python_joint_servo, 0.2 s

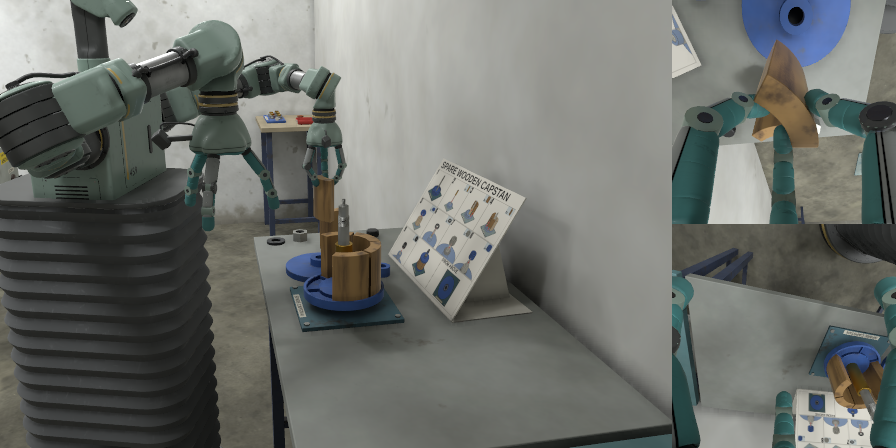R joints 116 63 -91 118 -116 131 100, 384 -318 327, 0 0 -100, 0 100 0, 142, tips 0 -82 147, 71 41 147, -71 41 147. L joints 109 55 -104 110 133 -107 128, 460 298 227, 1 1 -100, -76 -65 -1, 28, tips 0 27 147, 16 -11 147, -17 -10 147. Torso joints 379. Base. Camera 678 -1242 599, -12 95 -30, 99 12 0
right.servo_j([2.029, 1.102, -1.587, 2.062, -2.026, 2.283, 1.747])
right.gripper.move(0.142)
right.move_thumb(0.000, -0.082, 0.147)
right.move_index(0.071, 0.041, 0.147)
right.move_middle(-0.071, 0.041, 0.147)
left.servo_j([1.895, 0.962, -1.814, 1.916, 2.327, -1.862, 2.229])
left.gripper.move(0.028)
left.move_thumb(0.000, 0.027, 0.147)
left.move_index(0.016, -0.011, 0.147)
left.move_middle(-0.017, -0.010, 0.147)
torso.move(0.379)
base.move(0.000, 0.000, 0.000)

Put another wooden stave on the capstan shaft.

right.servo_j([2.029, 1.103, -1.587, 2.062, -2.025, 2.282, 1.747])
left.servo_j([1.846, 0.820, -1.775, 1.979, 2.294, -1.812, 2.167])
left.gripper.move(0.013)
left.move_thumb(0.000, 0.009, 0.139)
left.move_index(0.015, 0.002, 0.144)
left.move_middle(-0.017, 0.001, 0.144)
